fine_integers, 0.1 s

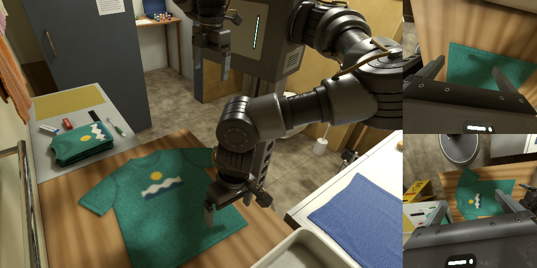R 315 49 1241, 0 0 -100, 6 100 0, 110. L 503 307 985, -1 0 -100, 97 -23 -1, 110. Base. Camera 799 502 1513, -56 -56 -62, -71 70 0
31504,4908,124074,-1013,-31386,13,11000,50324,30735,98454,-24605,-19451,40,11000,0,0,0

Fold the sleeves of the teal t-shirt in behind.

32019,4849,123661,-3063,-31245,-178,11000,50329,30722,98455,-24601,-19448,43,11000,18,2,1
